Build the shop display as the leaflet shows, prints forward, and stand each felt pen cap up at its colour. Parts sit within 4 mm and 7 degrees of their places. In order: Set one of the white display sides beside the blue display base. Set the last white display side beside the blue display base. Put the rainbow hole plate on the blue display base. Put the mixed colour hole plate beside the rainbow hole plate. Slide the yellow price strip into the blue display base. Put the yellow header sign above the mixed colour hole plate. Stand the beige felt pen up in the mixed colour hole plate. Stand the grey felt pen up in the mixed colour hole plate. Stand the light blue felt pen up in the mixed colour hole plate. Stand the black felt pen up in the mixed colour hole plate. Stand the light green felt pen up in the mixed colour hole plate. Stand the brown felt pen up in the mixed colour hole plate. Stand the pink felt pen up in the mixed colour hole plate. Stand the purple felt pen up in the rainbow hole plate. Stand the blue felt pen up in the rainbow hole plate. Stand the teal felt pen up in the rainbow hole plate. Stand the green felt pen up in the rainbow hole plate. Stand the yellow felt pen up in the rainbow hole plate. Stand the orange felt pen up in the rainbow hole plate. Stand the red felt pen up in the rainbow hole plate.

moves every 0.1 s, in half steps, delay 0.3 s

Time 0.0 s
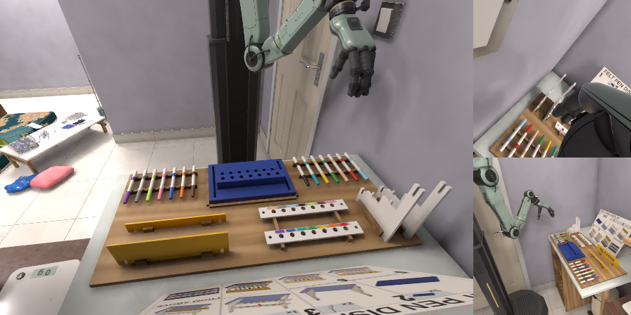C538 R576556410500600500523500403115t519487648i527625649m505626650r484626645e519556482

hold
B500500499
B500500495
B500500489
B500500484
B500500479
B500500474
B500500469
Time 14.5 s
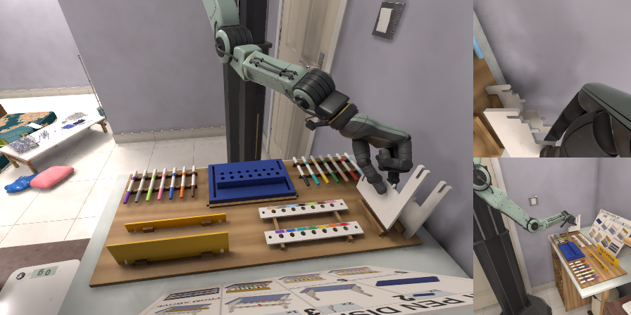C538 R571585337515571431599487507000t520546649i522567650m508553580r487549571e490541445

R396496520502500493500
R396498520502500493500
R396500520502500495500
R396498520500500496500
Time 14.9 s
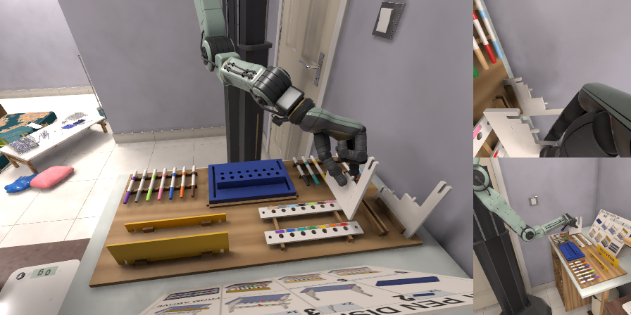C538 R552584341519571432598482508000t520546649i522567650m508553578r487551569e477549454

R397498522500500494500
R397500527502500493500
R397500527502502493500
R399498526500502494500
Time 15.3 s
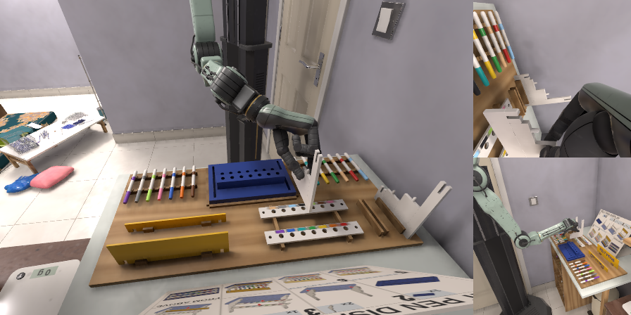C538 R529583345522570432597477508000t520546649i522567650m508553578r487551569e467553463

R399498526500502496500
R396498525502502495500
R397498522502502493500
R399502526500502494500
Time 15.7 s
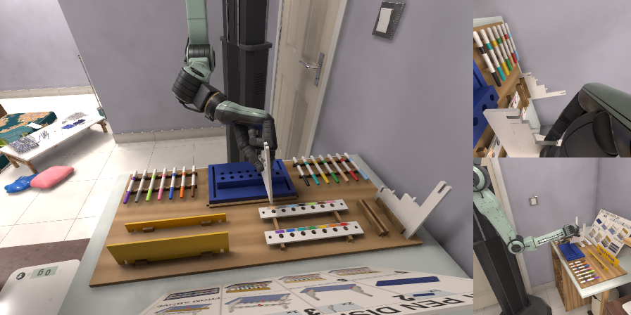C538 R507583351525569432596472507000t520546649i522567650m508553578r487551569e461555471

R401506532499502492500
R419516535500502489500
R442530537500500489500
R470542529502500493500
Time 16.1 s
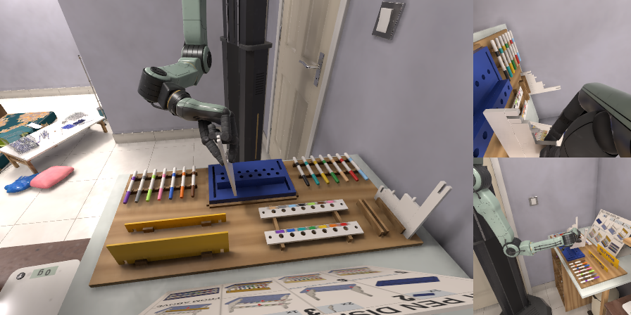C538 R485583357528568432594467506000t520546649i522567650m508553578r487551569e457556475

R495544515
R505530507
R503512503
hold
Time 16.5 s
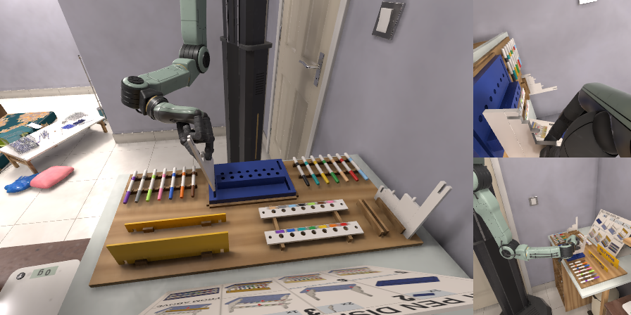C538 R474589364533566432592460506000t520546649i522567650m508553578r487551569e456557478

R498500501
R498500501499500498500
R497502499499498496500
R496504500497496497500
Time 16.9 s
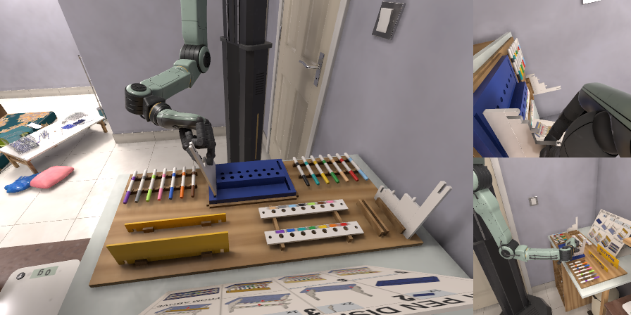C538 R475592365532566432592461505000t520546649i522567650m508553578r487551569e456557479

R496506500
R497504499499498498500
R500504500
R498504501
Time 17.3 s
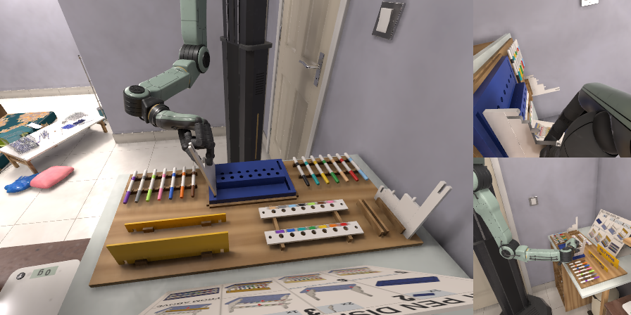C538 R474593365535564432591459508000t520546649i522567650m508553578r487551569e455556477

hold
R496502500
R497502499501500502500
R500502500500500504500
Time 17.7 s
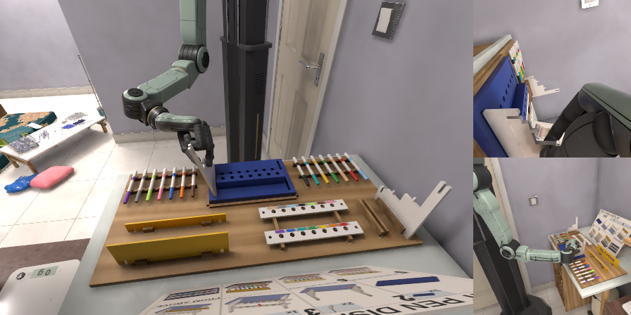C538 R474594364536564432591458508000t520546649i522567650m508553578r487551569e455556477

R507502502499500513500
R517500504498500522500
R522498502497500527500
R522500502497500527500
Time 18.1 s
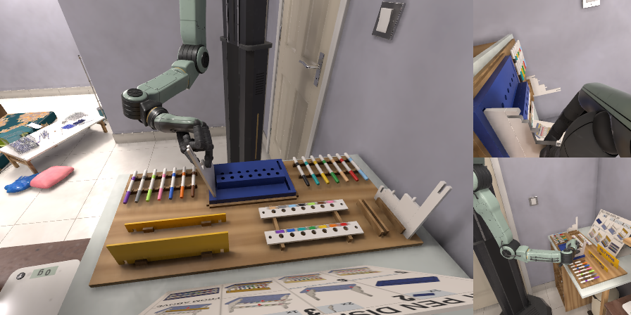C538 R474594365533565432592463509000t520546649i522567650m508553578r487551569e456556477

R520500501498500522500
R515500501498500516500
R509500501
R503498503499500503500
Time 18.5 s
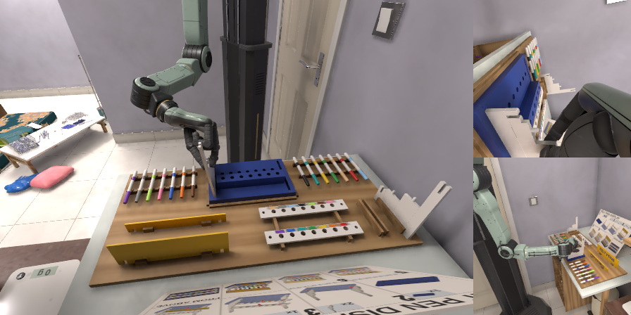C538 R478594365521569431598480509000t520546649i522567650m508553578r487551569e458557481

hold
R500500500
hold
hold
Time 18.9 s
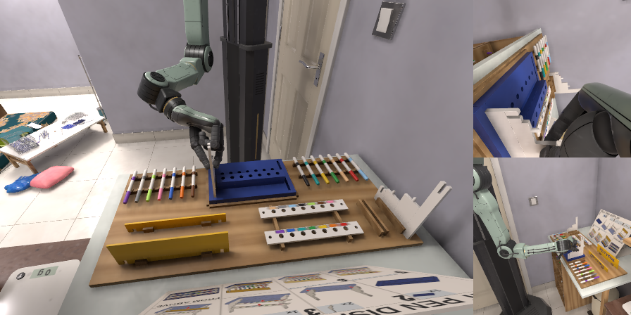C538 R479594365516569430599486509000t520546649i522567650m508553578r487551569e459557483

R500508500
R500516500499500503500t500504499i501496499
R500514500t500501500i500499500
R500508500t500499500i500501500
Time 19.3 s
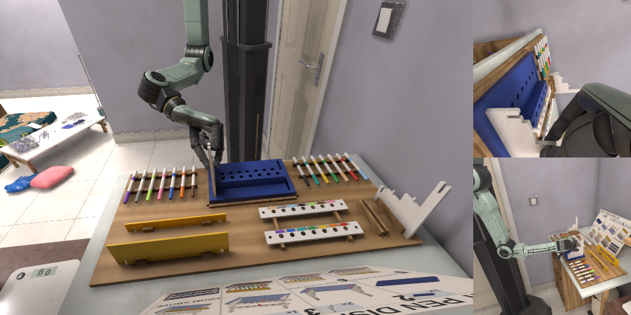C538 R479595365517569430599486509000t520546649i522567650m508553578r487551569e459557482

hold
Rt500499500i500501500
R500500500t501499500i500501500
Rt500497500i499503500
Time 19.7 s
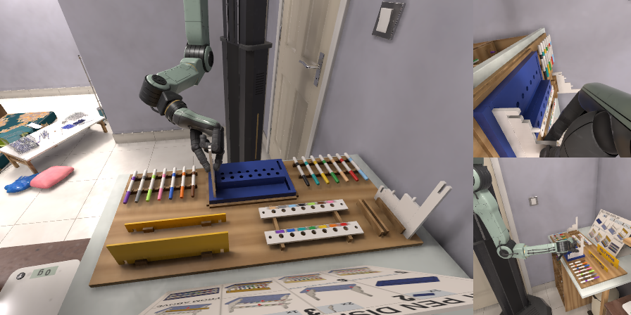C538 R479597365516569429599487509000t519545649i522568650m508553578r487551569e459557483

Rt500494500i499506500m500500502r500499503
Rt500494500m500498505r500499506
R499486513m500499504r500498507
R498470529r500499506
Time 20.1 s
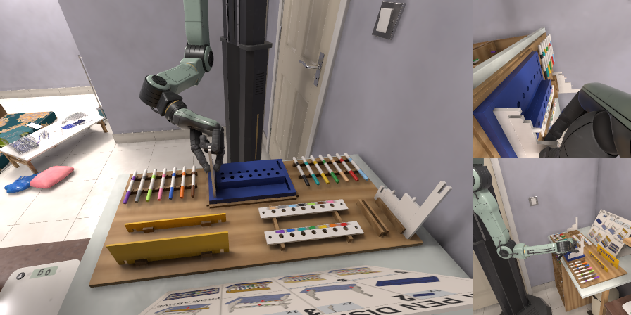C538 R479597365516569430599487509001t519542649i521571650m508554579r487550570e459557483

R513456529m500500503r500499505
R538450522
R570456505t500497500i500503500
R595470491503500501500m500500503
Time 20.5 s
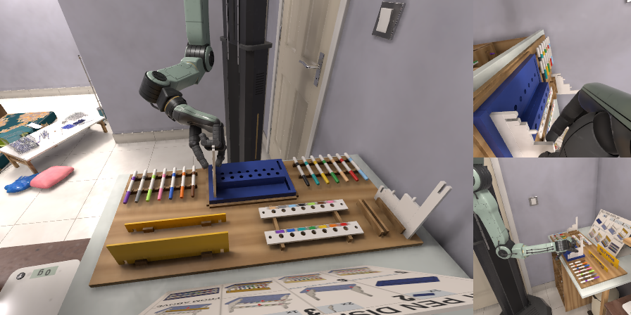C538 R479593369516569430599487509006t520538649i521574650m508552583r487549577e460558487

R605484483t500497500
R608492480m500500503
R609498482499498498500m500500503
R609498482
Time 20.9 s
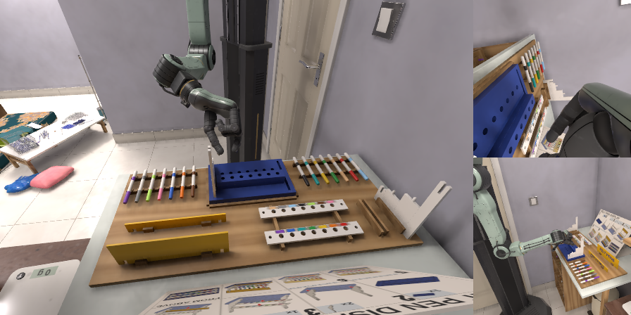C538 R496584369515570430599488508010t519536649i521577650m508552586r487548579e461558487

R608496480501498497500
R610496479
R610496479
R611496481500500500500
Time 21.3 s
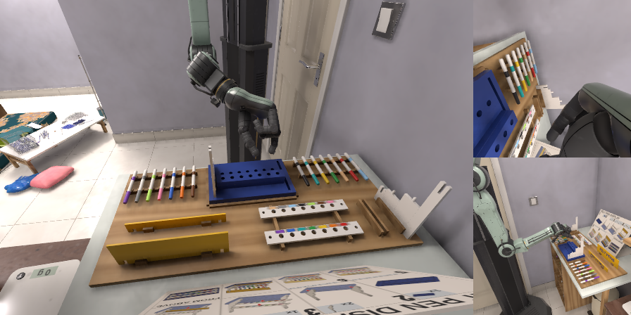C538 R520584365515570431599488509011t519535649i521578650m508552590r487548579e465557481

R609496484
R609498484
R609498482
R611498481
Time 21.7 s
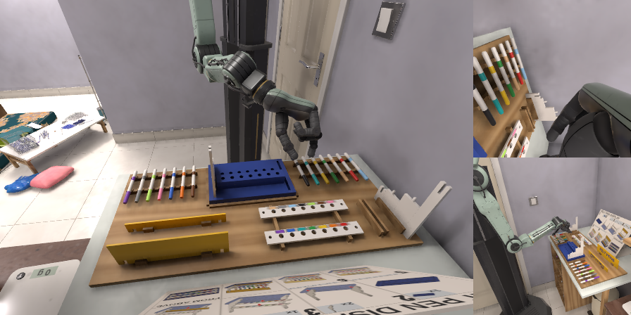C538 R544583361514571431599488508011t519535649i521578650m508552590r487548579e472555471

R611498483498500501500
R609498484498502501500
R604500481
R598506477500502500500
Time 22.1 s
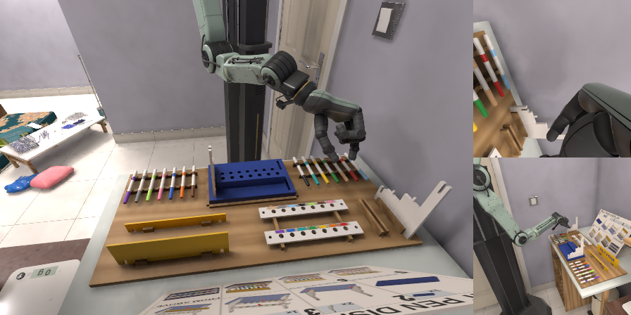C538 R568583357514571431599488508011t519535649i521578650m508552590r487548579e484550461

R571514473
R539522472
R512518480499500498500
R501506491
